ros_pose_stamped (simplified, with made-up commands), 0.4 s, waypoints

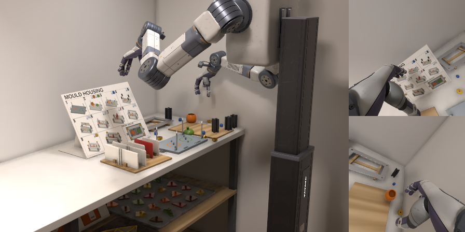R 563 -447 181, -1 1 -100, 94 -34 -1, 74, tips 15 2 125, 24 91 126, 6 91 125, -10 40 66, -22 39 60. L 624 37 341, 0 0 -100, -100 0 0, 96, tips 15 12 123, 21 -106 124, 4 -106 125, -13 -107 122, -28 -104 102. Base. Camera -697 1599 666, 56 -79 -25, -82 -58 0
right_pose: {position: {x: 0.5635, y: -0.4469, z: 0.1812}, orientation: {x: -0.818, y: -0.575, z: 0.000, w: 0.007}}
right_gripper: {position: 0.0737}
right_thumb: {thumb_x: 0.0150, thumb_y: 0.0025, thumb_z: 0.1245}
right_index: {index_x: 0.0236, index_y: 0.0911, index_z: 0.1256}
right_middle: {middle_x: 0.0060, middle_y: 0.0913, middle_z: 0.1254}
right_ring: {ring_x: -0.0101, ring_y: 0.0402, ring_z: 0.0659}
right_little: {little_x: -0.0217, little_y: 0.0390, little_z: 0.0595}
left_pose: {position: {x: 0.6236, y: 0.0368, z: 0.3414}, orientation: {x: -0.707, y: 0.707, z: 0.001, w: 0.000}}
left_gripper: {position: 0.0960}
left_thumb: {thumb_x: 0.0150, thumb_y: 0.0120, thumb_z: 0.1231}
left_index: {index_x: 0.0211, index_y: -0.1056, index_z: 0.1242}
left_middle: {middle_x: 0.0040, middle_y: -0.1062, middle_z: 0.1253}
left_ring: {ring_x: -0.0126, ring_y: -0.1069, ring_z: 0.1215}
left_little: {little_x: -0.0282, little_y: -0.1043, little_z: 0.1022}
base: {forward: 0.0000, left: 0.0000, turn_left: 0.000}

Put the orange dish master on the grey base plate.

right_pose: {position: {x: 0.6345, y: -0.4415, z: 0.0731}, orientation: {x: -0.866, y: -0.500, z: 0.001, w: 0.003}}
right_gripper: {position: 0.0744}
right_thumb: {thumb_x: 0.0151, thumb_y: 0.0020, thumb_z: 0.1245}
right_index: {index_x: 0.0235, index_y: 0.0906, index_z: 0.1255}
right_middle: {middle_x: 0.0060, middle_y: 0.0915, middle_z: 0.1254}
right_ring: {ring_x: -0.0101, ring_y: 0.0403, ring_z: 0.0660}
right_little: {little_x: -0.0214, little_y: 0.0390, little_z: 0.0599}
left_pose: {position: {x: 0.6237, y: 0.0369, z: 0.3413}, orientation: {x: -0.707, y: 0.707, z: 0.000, w: 0.000}}
